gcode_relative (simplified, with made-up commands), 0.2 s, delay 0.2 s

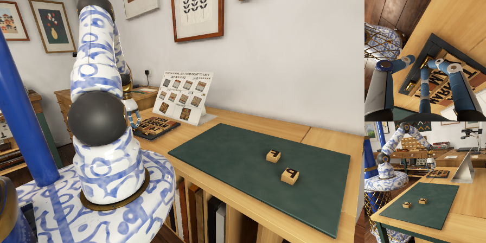R 317 426 42, 1 1 -100, 99 15 1, 25, tips 0 -33 147, 11 9 145, -13 6 145. Base. Camera -40 -371 372, 62 70 -36, 73 -68 -7

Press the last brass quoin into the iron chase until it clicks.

G91 G1 X0.0 Y0.3 Z14.6 A0.0 B0.0 C0.0 S24.7
M100 (index) -0.8 -1.8 -2.1
M100 (middle) -4.5 -1.7 0.8
